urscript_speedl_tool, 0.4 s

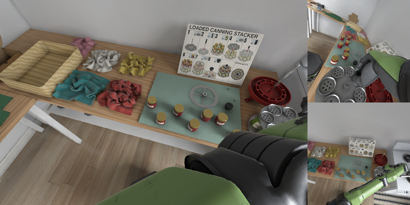R 609 480 272, -13 99 -3, -81 -9 58, 12, tips 15 32 124, 24 59 125, 6 59 125, -10 43 56. Base. Head -25 57. Camera 711, 0 84 54, 100 0 0

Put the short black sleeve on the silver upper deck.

speedl(in_tool([-0.007, -0.005, 0.066, -0.02, -0.01, 0.16]), a=5)
rq_move(255)
set_thumb([0.000, 0.000, 0.000])
set_index([0.000, 0.000, 0.000])
set_middle([0.000, 0.000, 0.000])
set_ring([0.000, 0.000, 0.000])
set_base([0.000, 0.000, 0.000])
set_head([0.00, 0.00])
